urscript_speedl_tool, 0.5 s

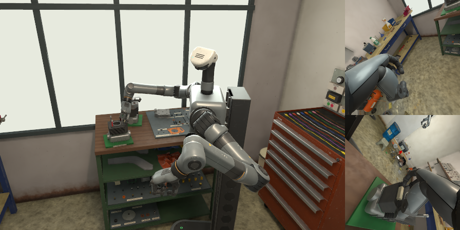R -322 816 1605, -33 93 -12, 17 -7 -98, 27, tips 17 16 108, 27 77 109, 6 42 71, -13 41 62. L -20 672 740, 0 100 0, 97 0 -25, 10, tips 18 -28 107, 26 -65 109, 6 -44 75, -13 -40 67. Camera 957, 1 43 90, 100 -2 0

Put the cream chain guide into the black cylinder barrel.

speedl(in_tool([-0.007, 0.001, -0.020, 0.00, 0.00, 0.00]), a=5) # right
rq_move(180) # right
set_thumb([0.000, 0.000, 0.000]) # right
set_index([0.000, 0.000, 0.000]) # right
set_middle([0.000, 0.002, 0.007]) # right
set_ring([0.001, -0.001, 0.004]) # right
speedl(in_tool([0.000, 0.000, 0.000, 0.00, 0.00, 0.00]), a=5) # left
rq_move(228) # left
set_thumb([0.000, 0.000, 0.000]) # left
set_index([0.000, 0.000, 0.000]) # left
set_middle([0.000, 0.000, 0.000]) # left
set_ring([0.000, 0.000, 0.000]) # left
